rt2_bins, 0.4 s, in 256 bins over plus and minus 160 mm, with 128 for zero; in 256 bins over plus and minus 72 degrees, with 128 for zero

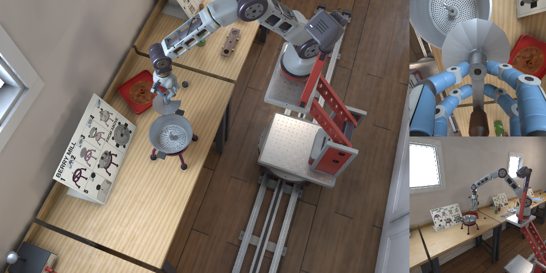R 644 385 308, 1 1 -100, 99 -13 0, 18, tips 18 -17 146, 18 17 147, -18 14 146, -18 -14 146. Base. Camera 156 1130 1703, 17 -39 -91, -94 -35 -2

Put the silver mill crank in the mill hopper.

0 98 188 131 128 128 140 249 128 128 128 128 128 128 128 128 128 128 128 128 128 128 128
